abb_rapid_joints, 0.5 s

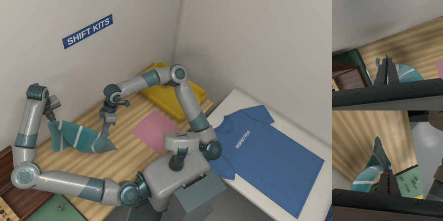R joints 126 0 -89 92 -46 71 16, 395 214 1092, -16 32 -94, -94 23 23, 3. L joints 122 56 -90 90 105 -107 43, 594 410 1106, 16 -5 -99, 11 -99 7, 5. Torso joints 549. Base. Camera -284 413 2253, 46 -39 -80, -52 -85 11
T_ROB_R: MoveAbsJ [126.0,0.1,-88.6,91.7,-45.5,71.4,16.2], vmax, fine, tool0;
T_ROB_R: g_MoveTo 3.3;
T_ROB_L: MoveAbsJ [122.1,56.3,-89.9,89.6,105.4,-107.1,43.3], vmax, fine, tool0;
T_ROB_L: g_MoveTo 5.0;
Set_torso [549.0];
Set_base [0.0,0.0,0.0];

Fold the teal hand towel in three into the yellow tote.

T_ROB_R: MoveAbsJ [132.2,-8.1,-89.2,92.4,-38.3,56.9,42.3], vmax, fine, tool0;
T_ROB_R: g_MoveTo 0.0;
T_ROB_L: MoveAbsJ [123.0,56.5,-92.5,87.9,102.1,-107.1,39.4], vmax, fine, tool0;
T_ROB_L: g_MoveTo 0.0;
Set_base [0.0,-0.1,0.0];
